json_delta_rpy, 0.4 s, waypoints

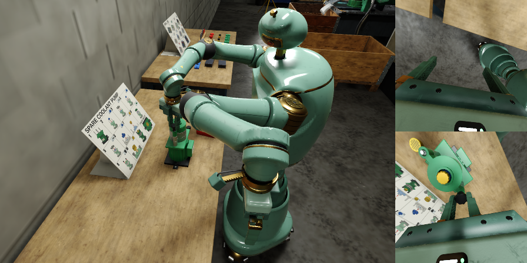R 470 111 243, 0 0 -100, -87 50 0, 25. L 205 580 360, 0 0 -100, 0 -100 0, 110. Base. Camera 299 899 853, 7 -78 -63, -99 -10 2

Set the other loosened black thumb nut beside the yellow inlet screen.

{"right": {"position": {"x": 0.1, "y": 0.3, "z": 0.2}, "rotation": {"roll": 0.1, "pitch": 0.0, "yaw": 47.4}, "grip": 0.00}, "left": {"position": {"x": 0.2, "y": -0.3, "z": -0.2}, "rotation": {"roll": 0.1, "pitch": 0.0, "yaw": 0.0}}, "base": {"forward": -0.1, "left": -0.2, "turn_left": 0.0}}
